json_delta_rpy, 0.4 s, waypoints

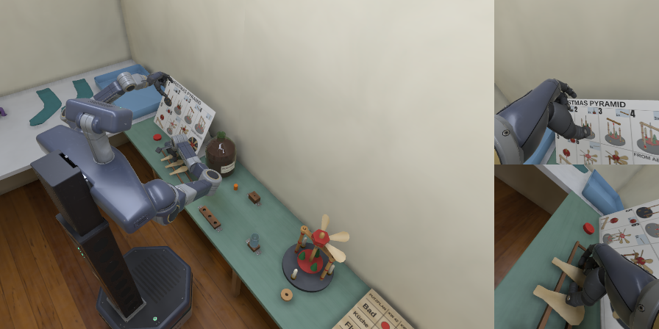R 458 234 10, 0 1 -100, 29 96 1, 26, tips 17 18 106, 16 75 108, 7 44 74, -10 41 66, -21 39 59. L 580 347 341, 52 -24 -82, -82 -40 -40, 48, tips 15 -4 125, 15 -90 126, 6 -44 74, -10 -40 66, -21 -39 59. Base. Camera -268 -823 1304, 55 41 -73, 65 -76 6

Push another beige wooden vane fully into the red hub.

{"right": {"position": {"x": -0.6, "y": 0.1, "z": -5.1}, "rotation": {"roll": 0.5, "pitch": -0.2, "yaw": -0.6}, "grip": 0.28, "index": {"index_x": 0.6, "index_y": 0.5, "index_z": -0.2}, "middle": {"middle_x": 0.0, "middle_y": 0.0, "middle_z": 0.1}, "ring": {"ring_x": -0.1, "ring_y": 0.3, "ring_z": -0.5}, "little": {"little_x": -0.4, "little_y": -0.8, "little_z": -0.6}}, "left": {"position": {"x": -0.1, "y": 0.0, "z": 0.1}, "rotation": {"roll": 0.1, "pitch": 0.1, "yaw": -0.4}, "grip": 0.51, "thumb": {"thumb_x": 0.0, "thumb_y": -0.1, "thumb_z": 0.0}, "index": {"index_x": 0.0, "index_y": -0.2, "index_z": 0.0}, "middle": {"middle_x": 0.0, "middle_y": -0.1, "middle_z": -0.4}, "ring": {"ring_x": -0.1, "ring_y": 0.0, "ring_z": -0.3}, "little": {"little_x": -0.1, "little_y": 0.0, "little_z": -0.4}}, "base": {"forward": 0.1, "left": 0.2, "turn_left": 0.0}}
